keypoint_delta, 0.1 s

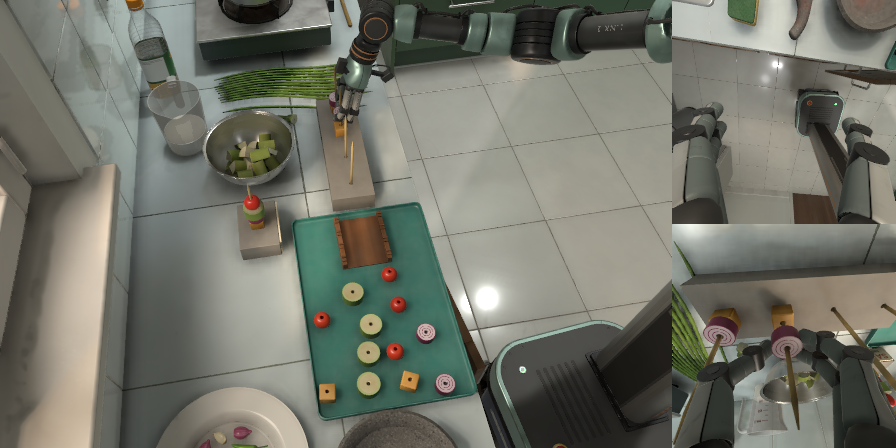R -16 899 932, -33 94 -10, 15 -6 -99, 23, tips 0 -19 144, 12 23 146, -12 20 146. L 363 736 27, 0 100 0, -25 0 97, 126, tips 0 75 145, 12 -74 147, -12 -74 147. Base. Camera 1014, -2 82 57, 100 3 0

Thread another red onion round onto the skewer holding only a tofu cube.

R500533500505501485500502515t500527487i500479492m500477491 L498500501501500500501499500 B500500500
